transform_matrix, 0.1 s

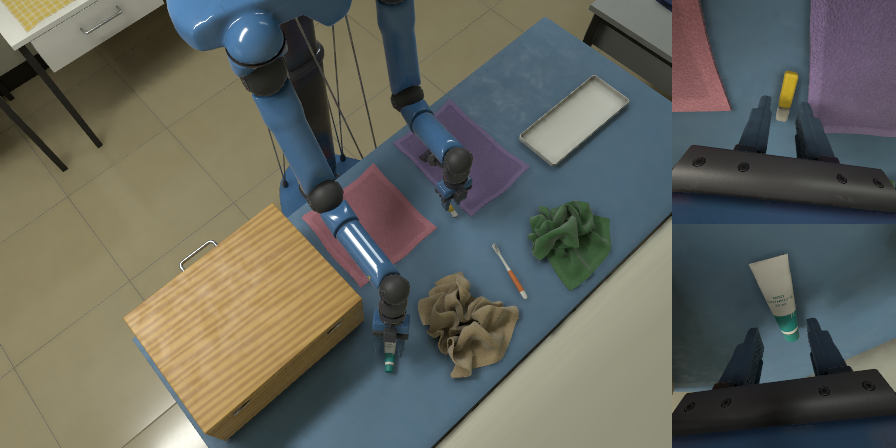R 696 -371 870, 30 -36 -88, 76 65 0, 50. L 495 77 868, 4 -1 -100, 22 98 0, 30. Base. Camera 945 -637 2425, -37 24 -90, 66 75 -7
right matrix: -0.574 0.760 0.304 0.696 0.672 0.650 -0.355 -0.371 -0.467 0.000 -0.884 0.870; gripper: 0.050
left matrix: -0.974 0.221 0.044 0.495 0.221 0.975 -0.009 0.077 -0.045 0.001 -0.999 0.868; gripper: 0.030
base: 0.000 0.000 0.000

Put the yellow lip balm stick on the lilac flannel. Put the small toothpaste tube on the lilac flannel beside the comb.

right matrix: -0.581 0.753 0.307 0.700 0.666 0.658 -0.352 -0.371 -0.467 0.000 -0.884 0.853; gripper: 0.047
left matrix: -0.973 0.232 0.002 0.495 0.232 0.973 -0.002 0.078 -0.002 -0.001 -1.000 0.852
